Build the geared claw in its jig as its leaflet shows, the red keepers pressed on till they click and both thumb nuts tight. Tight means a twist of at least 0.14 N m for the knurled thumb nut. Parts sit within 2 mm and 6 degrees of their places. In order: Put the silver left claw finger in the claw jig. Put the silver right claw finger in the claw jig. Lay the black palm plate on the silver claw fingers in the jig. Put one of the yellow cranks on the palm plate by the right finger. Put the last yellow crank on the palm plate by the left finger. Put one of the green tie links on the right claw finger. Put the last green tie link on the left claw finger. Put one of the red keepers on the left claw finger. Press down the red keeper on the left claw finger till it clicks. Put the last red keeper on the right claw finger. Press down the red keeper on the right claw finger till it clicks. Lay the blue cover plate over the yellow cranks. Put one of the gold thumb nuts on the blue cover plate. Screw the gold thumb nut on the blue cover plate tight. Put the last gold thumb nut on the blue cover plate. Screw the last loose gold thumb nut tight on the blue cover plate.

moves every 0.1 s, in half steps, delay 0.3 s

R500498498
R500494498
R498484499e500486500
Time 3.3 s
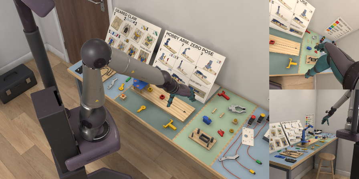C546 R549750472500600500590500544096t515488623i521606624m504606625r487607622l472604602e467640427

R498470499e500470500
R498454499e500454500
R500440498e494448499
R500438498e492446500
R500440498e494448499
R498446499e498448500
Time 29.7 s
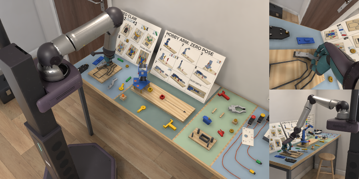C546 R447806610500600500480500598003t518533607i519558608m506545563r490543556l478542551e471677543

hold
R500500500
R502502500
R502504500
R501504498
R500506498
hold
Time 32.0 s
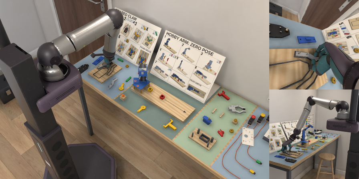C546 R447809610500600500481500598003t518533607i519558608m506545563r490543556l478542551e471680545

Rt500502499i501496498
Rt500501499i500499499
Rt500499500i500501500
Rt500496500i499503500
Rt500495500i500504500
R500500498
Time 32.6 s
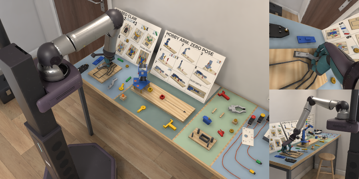C546 R447809610500600500481500598004t518533607i519558608m506545563r490543556l478542551e471680544

Rt500499500i500504500m500499502r500499502l500499501
Rt500501500m500499506r500498504l501498503
Rr500499503l501498506
Rm500500506
R500498498r500500502
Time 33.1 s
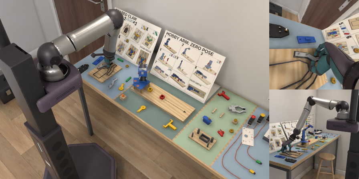C546 R447809610500600500481500598011t518528607i518564608m507544564r490542557l478542551e471680545

R500494498
R500490498t499500500r500500502
R500480498m500500501r500500502l500500501
R500470498m500500502
R500464498m500500503r500500502l500500501
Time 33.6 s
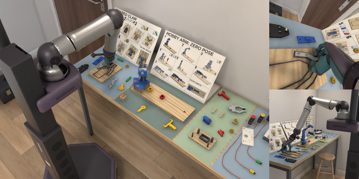C546 R447809610500600500481500598010t518529607i518565608m506544571r490541561l478540557e471680544

R500462498r500500502l500500501
R500462498r500500502
R500464498i499500500
R500474498r500499501l501499501
Rr500499501
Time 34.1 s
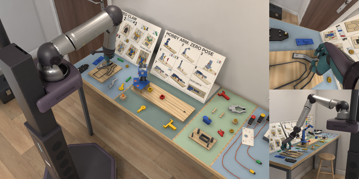C546 R447803610500600500481500598010t517529606i518565608m506544574r490541564l478540558e471675544

hold
Rr500500501
Rr500500501
R500496498
R500482498
R500470498
R500472498
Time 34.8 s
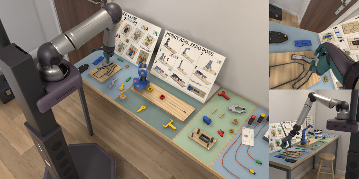C546 R447799610500600500481500598010t517529606i518565608m507544574r490540566l479539560e470670543

R499484496
hold
hold
hold
hold
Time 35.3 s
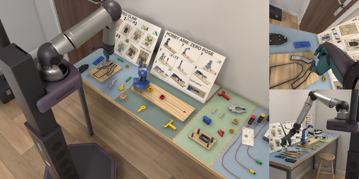C546 R447795610500600500481500598010t517529606i518565608m507544574r490540566l479539560e470667542

Re492496510
Re484490518
Re475484526
Re468482532
Re462480538
Re453478544
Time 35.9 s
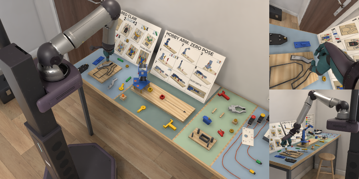C546 R447795610500600500481500598010t517529606i518565608m507544574r490540566l479539560e469666543

R500498498e451480544
Re463486533
hold
hold
hold
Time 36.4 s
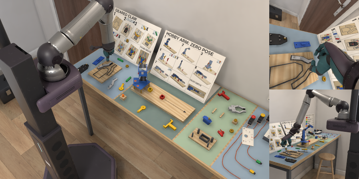C546 R447795610500600500481500598010t517529606i518565608m507544574r490540566l479539560e460662550

R507498470500498500500
R515498441500492500500
R521498421500476500500e544496449
R519498424502460500500e532496460
R516500428500448500500e504494491
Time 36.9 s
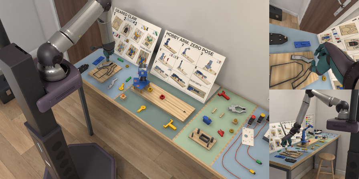C546 R448795609500600500480500598010t517529606i518565608m507544574r490540566l479539560e458661552

R516500427500432500500e478494521
R516500420498412500500
R518500412498396500500
R519504407496388501500
R519516407496394501500
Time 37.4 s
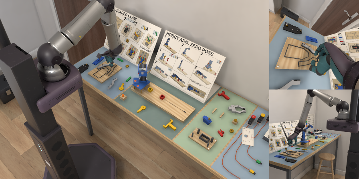C546 R453795593501600501448499586010t517529606i518565608m507544574r490540566l479539560e462659547

R520534411498404500500
R515550431499430502500e508558519
R508556457500458502500e515560511
R502544481e513546505
R501526494
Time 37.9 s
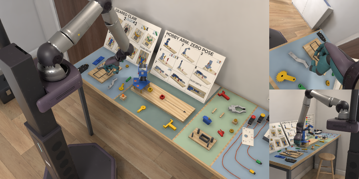C546 R457798575500600500404500527010t517529606i518565608m507544574r490540566l479539560e458663554

hold
hold
hold
R498516499
R498534499
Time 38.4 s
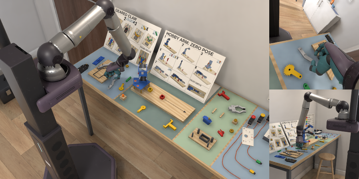C546 R458805571500600500401499515010t517529606i518565608m507544574r490540566l479539560e460672555

R497540497
R500534498
R500524498
R500518498
hold
hold
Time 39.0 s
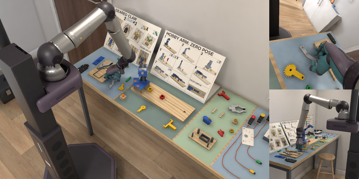C546 R458811571499600500401499515010t517529606i518565608m507544574r490540566l479539560e461677556

hold
Rt500505500i500496501
hold
Ri501495500
Ri501495500
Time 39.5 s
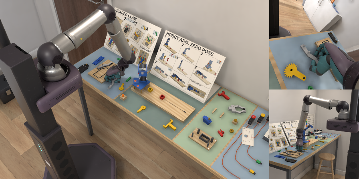C546 R458813571499600500401499515010t517529606i518565607m507544574r490540566l479539560e461679556

Ri501495500
R501500498t501498499i500499499
Rt501501498i500498498m500500498r500500498l500500498
Rt501503498i500497498m500500497r500500497l501500497
Rt500504498m500500497
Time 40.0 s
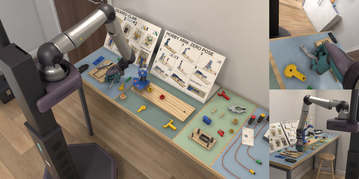C546 R458813571499600500401499515003t517533607i519560608m507544574r490540566l479539560e461679556

Rt500503499i501496499m500500497r500500497l501501497
Rt500503499m500500497r500500497
Rm500500497l500500498
R500496498t500504499m500500497r500500497l500500498
R500492498i500496499m500500497l500500498
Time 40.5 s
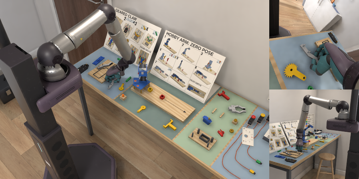C546 R458813571500600500401500515003t518534605i518559607m507544570r490540562l479540556e461679556

R500484498
R500476498i500495498m500500497r500501498l500501498
R499468496
R499460496
R500462498i501495498m500501498r499501498l500501499
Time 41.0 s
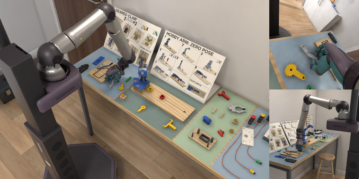C546 R458812571500600500401500515003t518534606i518559608m507544566r490540559l479540553e461678556

hold
hold
Rr500502499
hold
hold
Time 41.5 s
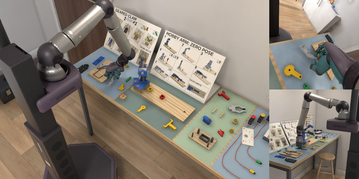C546 R458805571500600501401500515003t518534606i518559608m507545562r490542556l478541551e459672556

R499474502e499480494
R499452513
R497438550
R494446590500496500500
R492468625500494500500
R490492636498492500500
R490524617
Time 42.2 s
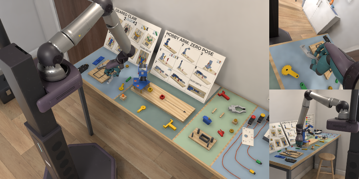C546 R458799573500600500401500515003t518534606i518559608m507545562r490543556l478542551e458667555

R492548588500496500500
R495558548
R497552521e504556507
R499532504e508534500
hold
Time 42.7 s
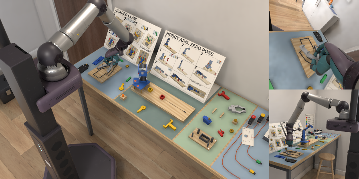C546 R455799599499600499401500511003t518534606i518559608m507545562r490543556l478542551e449675565

hold
R500500498
hold
hold
R501504498500502500500
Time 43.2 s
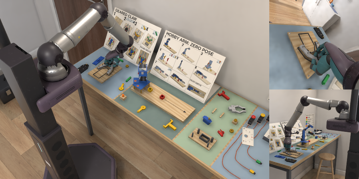C546 R455806602500600500401500511003t518534606i518559608m507545562r490543556l478542551e450682566

R503510497500506500500
hold
hold
R501500498
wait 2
R500500498
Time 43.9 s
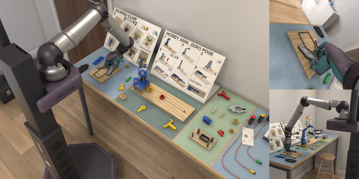C546 R456808602500600500401500514003t518534606i518559608m507545562r490543556l478542551e450684565

R500502498
hold
R500504498t500504499i501494497
R500504498
R500506498
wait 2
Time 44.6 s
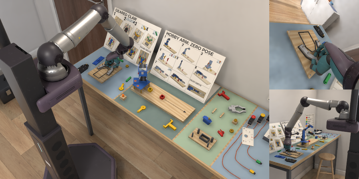C546 R456808602500600500401500514003t518534606i518559608m507545562r490543556l478542551e450684565

hold
Rt500502499i501497498
Rt500500501i500499500
Rt500498500i500502500
Rt500495500i499504500
Rt500495501i499505500
hold
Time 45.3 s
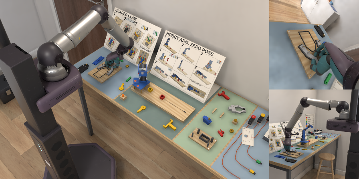C546 R455809602500600500401500514004t518533607i519558608m507545562r490543556l478542551e450685566

Rt500499500
Rt500501499i500502500m500499505r500499502l501498502
Ri500501500m500499506r500498506l500498505
Rm500500506r500498504l501498505
R501496498m500500506r500497504l500499503
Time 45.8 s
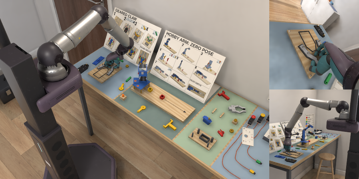C546 R456809602500600500401500513011t517528607i518564608m507545562r490543556l478542551e450685566

R501492498m500500505r500498504l500500502
R501484498m500499504l500500502
R499474496
R499466496r500500502l501500502
R499462496m500500501
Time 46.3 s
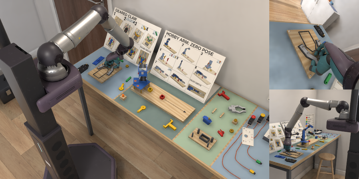C546 R456809602500600500401500513010t518529606i518565608m507544572r490539562l478539556e450685565

R500462498r500501501l500500502
R500462498r500501501l500500501
R500470498
R500480498
hold
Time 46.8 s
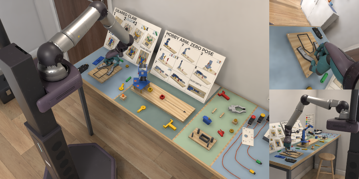C546 R456803602500600500401500514010t518529606i518565608m507543574r490539566l479539559e449679565

hold
hold
R482486500500502500500t499494500i499506500
R459474501500510500500t498485504i498517505e487462499
R430472506502536500500t498483512i497525516e486442493
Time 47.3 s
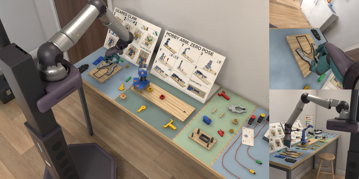C546 R456799602500600500401500513010t518529606i518565608m507543574r490540566l479539560e449676565

R414480508502564500500t499476517i499531516e492434483
R414490508500588500500t499473512i500521509e504436472
R426494507500598500500t502479505e519448465
R447498502500588500500t500490499i500503499
R461498499500570500500t499497499
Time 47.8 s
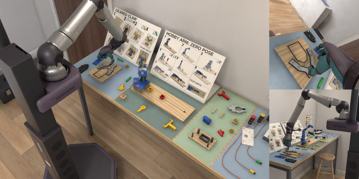C546 R444795603500600500407500536051t516505622i515598625m507543574r490540566l479539560e447667564

R470500497500554500500e549496456
R473498500502550500500t499499500e557506452
R475498498500548500500e532504472
R472498496500546502500e477490516
R473498498498544500500e422478555
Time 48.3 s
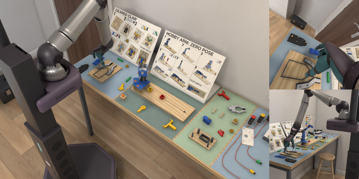C546 R433795604500600500441500581070t515489623i515604624m507543574r490540566l479539560e452660557

R476498502500546500500e390476573
R478498503500548498500e374480575
R469498501501562498500e342486578
R462498503501576498500e320492573
R451498503501588498500e306498559
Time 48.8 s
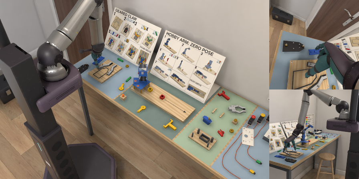C546 R428795604499600499471500596070t515489623i515604624m507543574r490540566l479539560e447658559

R446496504501592498500
R435498503501590498500
R425500505500584498500
R419506504500570498500
R430514506500544500500
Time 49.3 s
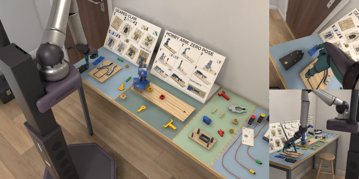C546 R418795605499600500528500596070t515489623i515604624m507543574r490540566l479539560e412656572

R449518504502522500500
R476514502
hold
hold
hold
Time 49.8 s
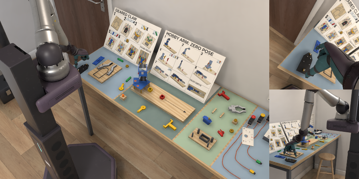C546 R405797606500600500562500578070t515489623i515604624m507543574r490540566l479539560e378659570

R499508496
R501516496500498500500
R501528496
R501532498
R499530496
R499522496
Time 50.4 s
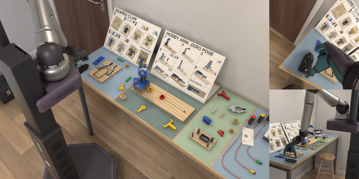C546 R404799606500600500562500578070t515489623i515604624m507543574r490540566l479539560e376661571

hold
hold
hold
hold
Rt500505501i500490501
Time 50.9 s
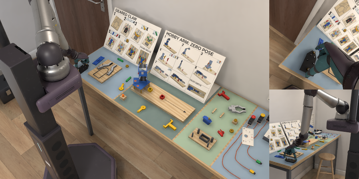C546 R404805605500600500562500579070t515489623i515604624m507543574r490540566l479539560e377667573

R501498498
Rt500506501i500492501
Rt500505500i500493498
Rt500504500i500493497
Rt500504500i500493493
Ri500496502r500500499
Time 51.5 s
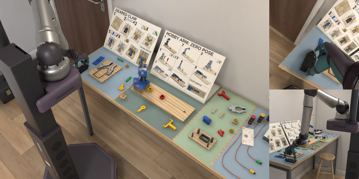C546 R404805605500600500562500579059t515495625i515594625m507543574r490540566l479539560e377667573

Rt500505501i500496503m500500497r500500497l500500498
Rt500507501
Rt500506501i501493498m500500497r500500497l501500497
Rm500500497r500501498l501501498
hold
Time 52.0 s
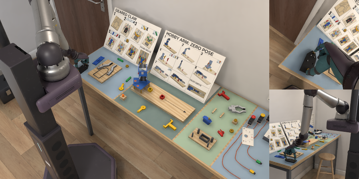C546 R404805605500600500562500579055t515497624i515590624m507543573r490540564l479539559e377667573

hold
hold
Rt500505501m500500499r500500499l500500499
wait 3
R500496498
R500490498
R500482498
R501474498
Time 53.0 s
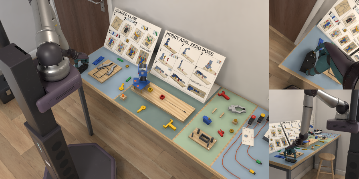C546 R404805605500600500562500579055t515496624i515589622m507543568r491541561l479540555e377667573

R501468498
R501466498
R499472496
R500482498
hold
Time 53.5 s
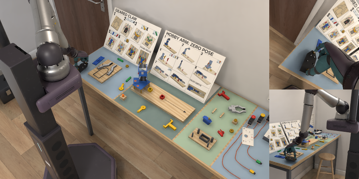C546 R404800606500600500562500579055t515496624i515589622m507543568r491541561l479540555e377663572

hold
hold
R515498484
R531496472
R551496453500502500500
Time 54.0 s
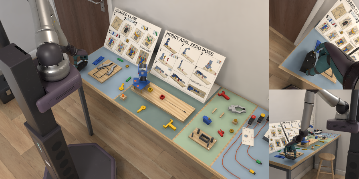C546 R404798606500600500562500579055t515496624i515589622m507543568r491541561l479540555e376660570

R563494444500504502500
R571494434500508502500
R575494435500510500500
R579496441500512500500
R583498452500512500500
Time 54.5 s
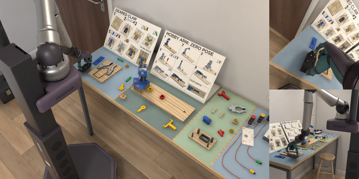C546 R413797599500600500563500578055t515496624i515589622m507543568r491541561l479540555e384659572

R584502472500510500500
R580506492
R563506506
R545504510
R524502507
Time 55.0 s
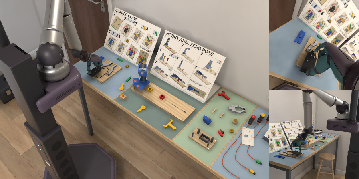C546 R431797589500600500569500573055t515496624i515589622m507543568r491541561l479540555e401659574

R511500504
hold
hold
hold
R502500500
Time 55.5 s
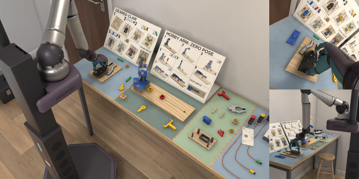C546 R438798591500600500569500572055t515496624i515589622m507543568r491541561l479540555e408660574

R504504501
hold
hold
hold
hold
R500500498
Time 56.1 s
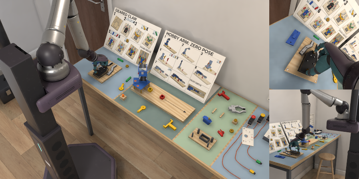C546 R439799592500600500569500572055t515496624i515589622m507543568r491541561l479540555e409661574

hold
R500504498
R500506498
R500508498
R501508498
R501508498
